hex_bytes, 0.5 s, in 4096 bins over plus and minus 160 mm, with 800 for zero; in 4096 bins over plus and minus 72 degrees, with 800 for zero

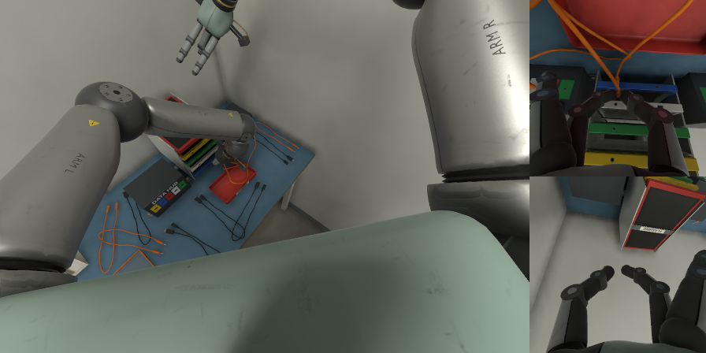R -173 314 603, -51 83 22, -39 1 -92, 9, tips 0 -14 145, 23 102 130, 0 13 147, -23 102 129. L -184 666 455, -42 82 38, -66 1 -75, 2, tips 0 12 144, 23 -88 141, 0 -8 145, -23 -86 141. Base. Camera 756, 0 88 48, 100 0 0

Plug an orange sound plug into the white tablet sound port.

7FD802803800800800EC680080080080080080080080080080080080075D81A867800800800FFF80080080080083D81D800800800800829816800800800
